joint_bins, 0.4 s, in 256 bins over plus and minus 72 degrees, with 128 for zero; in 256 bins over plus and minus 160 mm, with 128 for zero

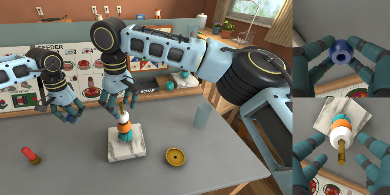R joints 109 12 -89 76 107 -99 -59, 481 -3 204, 0 0 -100, -57 82 0, 45, tips 19 -31 131, 19 31 131, -19 31 131, -19 -31 131. L joints 114 32 -114 78 -68 84 105, 551 187 127, 0 0 -100, 43 90 0, 16, tips 19 16 130, 19 -16 130, -19 -17 130, -19 17 130. Torso joints 571. Base. Head -11 38. Camera 139 -16 504, 77 -16 -62, -20 -98 0

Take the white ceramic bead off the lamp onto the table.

125 129 125 132 126 133 129 98 128 130 128 128 126 128 128 125 128 128 130 128 116 127 123 129 121 114 130 1 128 125 127 128 133 125 128 133 125 128 123 125 128 128 128 128 128 128
